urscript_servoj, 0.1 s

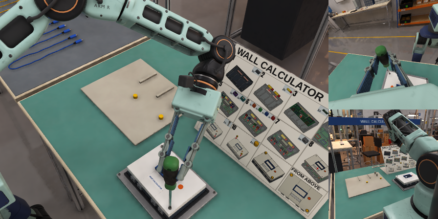R joints 1 60 -35 70 -18 95 -52, 391 -315 222, -80 -37 -48, -42 91 0, 32. Torso joints 424. Base. Camera 140 -582 790, 44 52 -73, 76 -65 0
servoj([0.0166, 1.0475, -0.6079, 1.2219, -0.3125, 1.6654, -0.9037])
rq_move(196)
set_torso([0.424])
set_base([0.000, 0.000, 0.0000])

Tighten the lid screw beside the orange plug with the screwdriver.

servoj([0.0168, 1.0326, -0.6127, 1.2226, -0.3212, 1.6775, -0.9148])
rq_move(255)
